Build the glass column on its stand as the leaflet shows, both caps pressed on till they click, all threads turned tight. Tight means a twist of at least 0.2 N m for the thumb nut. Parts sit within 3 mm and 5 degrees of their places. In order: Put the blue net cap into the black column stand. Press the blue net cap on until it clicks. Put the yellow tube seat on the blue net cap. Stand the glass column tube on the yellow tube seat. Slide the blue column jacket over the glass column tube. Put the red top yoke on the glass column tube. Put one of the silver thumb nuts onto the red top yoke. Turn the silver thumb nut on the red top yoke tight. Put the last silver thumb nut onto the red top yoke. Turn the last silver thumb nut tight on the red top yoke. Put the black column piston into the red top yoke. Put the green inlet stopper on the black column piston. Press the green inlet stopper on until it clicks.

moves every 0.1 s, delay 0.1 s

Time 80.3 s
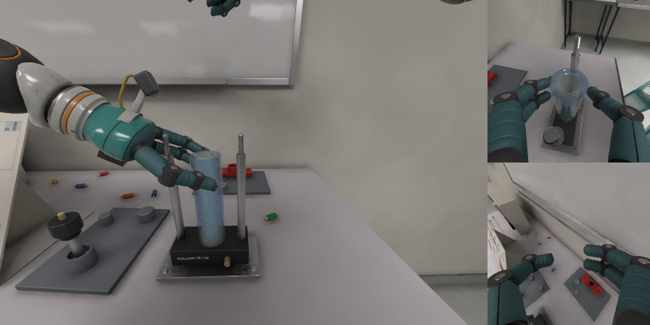C521 R478453365435553555564499577050t500467635i512534637m488534637e582455328 L486526310583553518521500402054t500536645i512465646m488465647e419508228 E459521

Rt500464507i500531507m500530507
hold
Rt500489499i500511499m500511499
Rt500496499
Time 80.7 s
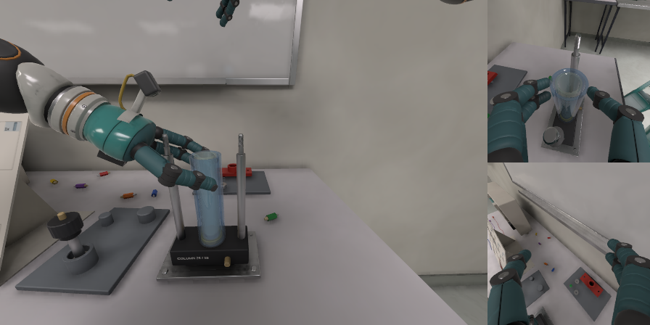C521 R478453365435553555564499577124t500428646i512570647m488569647e582455328 L486526310583553518521500402054t500536645i512465646m488465647e419508228 E459521

hold
R506500497499498498500t500511500i500491500m500491500 L500494500
R517500491498495495500t500512500i500488500m500488500 L499482500
R530499486497491491500t500512500i500489500m500489500 L499471500501500500500
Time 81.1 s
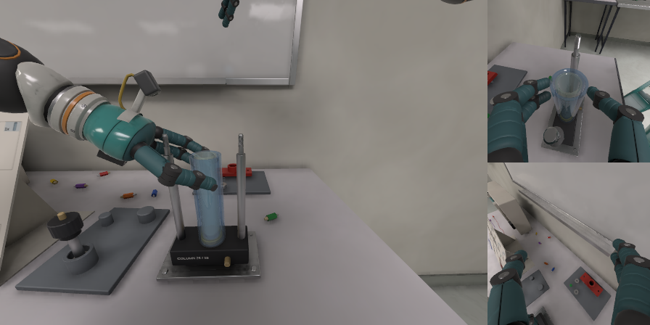C521 R480453364435555553563499578121t500431646i512569647m488569647e585453326 L486524310583553518521500402054t500536645i512465646m488465647e419507228 E459521

R542499483495486487500t500508499i500490499m500490499 L500466500
R545499491494482484500t500506500i500489500m500489500 L497462499500499500500
R541499507493480481500t500505500i500489500m500489500 L492457498500496500500
R532500519493481481500t500506500i500488500m500488500 L479464493500491500500e477484487
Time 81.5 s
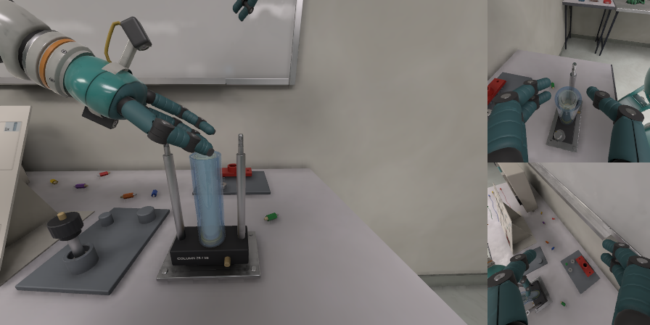C521 R495453358437568538547494588098t500441646i512557647m488557647e594450322 L485511310582553519522501402054t500536645i512465646m488465647e416502230 E459521

R522501524493483484500t500506500i500488500m500489500 L462479487500483499500e467494468
R515509527494484485500t500507500i500488500m500489500 L451490482500478499500
R511521530495484484500t500508500i500489500m500488500 L449493480500476499500
R506535527496487487500t500509500i500495500m500495500 L450494480500476500500
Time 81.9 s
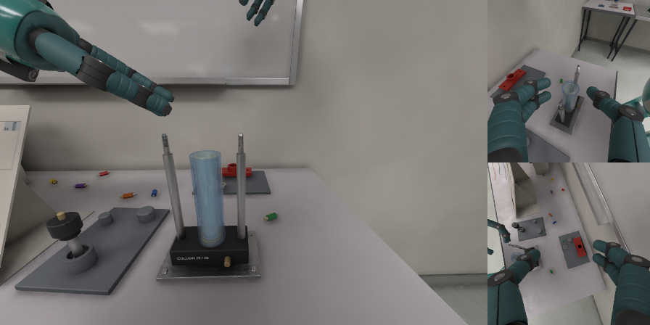C521 R507455369450586512518496598076t500449646i512541647m488542647e582450327 L468499304575553541547501412054t500536645i512465646m488465647e401498212 E459521

R498547519498492492500t500509500i500495500m500495500 L450495482500477500500
R492553512499497496500t500509500 L450495482499477500500
R489554508500498498500t500504500i500499500m500498500e502518503 L451495481499476499500
R489554508500498498500t500501499i500496499m500495499e501517502 L450494481500476499500
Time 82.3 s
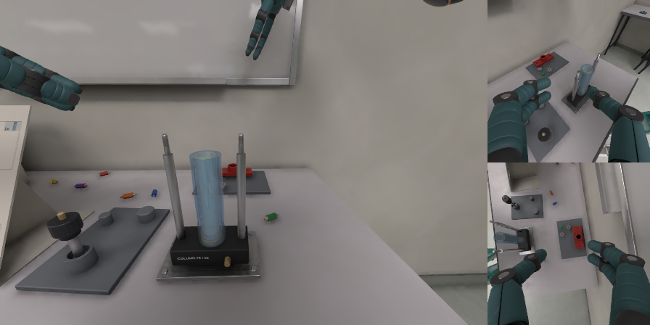C521 R506475376459591504507498600059t500460646i512536647m488536647e579458330 L446497297556553564575501434054t500536645i512465646m488465647e392496191 E459521

R489554508500499498500t500503500i500499500m500499500 L450495482500477500500
R489554508500499498500t500503500i500498500m500498500 L450494483500476500500
R489555508500498499500t500507500i500496500m500497500 L451495483500476500500
R490553508499498499500t500502500i500501500m500501500 L451494483500476500500
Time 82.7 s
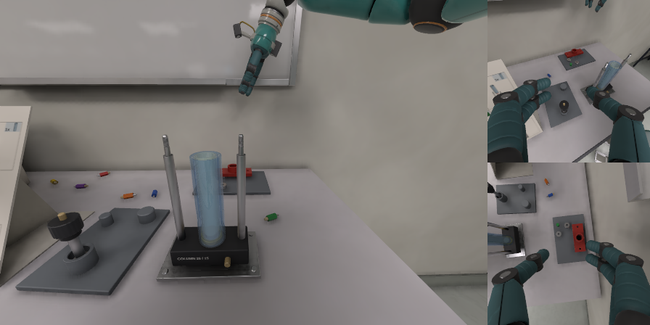C521 R502496379461592503504499600055t500462646i512534646m488534647e578464330 L426495290534553578592500460054t500536645i512465646m488465647e389493177 E459521

R490554508 L450494483500476500500
R489553508500499498500 L450495483500476500500
R489553507500498498500 L450495483500476500500
R489552507500498498500e483521501 L450494483500476500500
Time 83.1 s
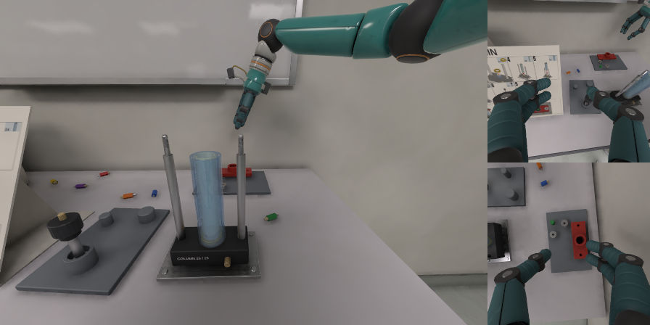C521 R497522383463593501501500600053t500464646i512535646m488535647e571478332 L401492282501552585600500499054t500536645i512465646m488465647e389488162 E459521

R490551507e482520501 L450494484500476500500
R491542506500499499500 L451495484499476500500
R494531504 L453494485500477500500
R496518503500499499500 L460495488500481500500
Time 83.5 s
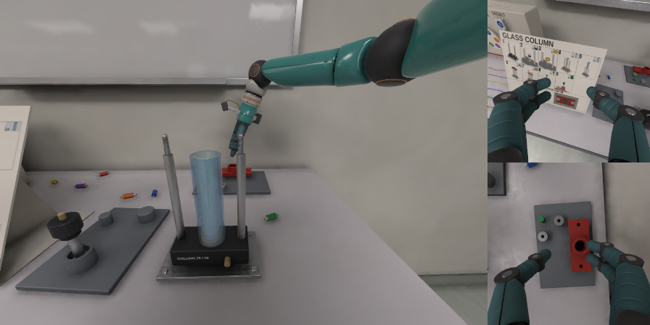C521 R493542386465594499499500600054t500464646i512535646m488535647e563485332 L379490274472553580594500534054t500536645i512465646m488465647e389485157 E459521

R498508501 L470497491500486500500e499495500
L482498494500491500500
hold
hold
